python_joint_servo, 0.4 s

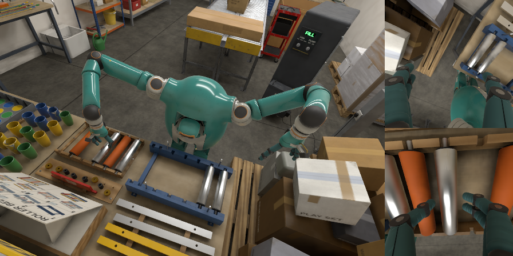R joints 76 109 -77 125 -82 69 -56, 332 -415 78, 0 0 -100, 0 -100 0, 52, tips 0 -35 146, 12 34 146, -12 34 146. L joints 63 133 -28 117 -47 99 -43, 253 418 337, 0 0 -100, 45 -89 0, 126, tips 0 75 145, 12 -74 147, -12 -74 147. Torso joints 467. Base. Camera 789 137 930, -67 -12 -73, -31 94 12
right.servo_j([1.324, 1.895, -1.340, 2.176, -1.439, 1.211, -0.985])
right.gripper.move(0.052)
right.move_thumb(0.000, -0.035, 0.146)
right.move_index(0.012, 0.034, 0.146)
right.move_middle(-0.012, 0.034, 0.146)
left.servo_j([1.105, 2.324, -0.496, 2.039, -0.818, 1.734, -0.753])
left.gripper.move(0.126)
left.move_thumb(0.000, 0.075, 0.145)
left.move_index(0.012, -0.074, 0.147)
left.move_middle(-0.012, -0.074, 0.147)
torso.move(0.467)
base.move(0.000, 0.000, 0.000)

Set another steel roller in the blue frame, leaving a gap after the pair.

right.servo_j([1.248, 1.865, -1.381, 2.185, -1.523, 1.115, -0.953])
right.gripper.move(0.028)
right.move_thumb(0.000, -0.030, 0.146)
right.move_index(0.012, 0.028, 0.146)
right.move_middle(-0.012, 0.028, 0.146)
left.servo_j([1.105, 2.325, -0.496, 2.040, -0.818, 1.734, -0.753])
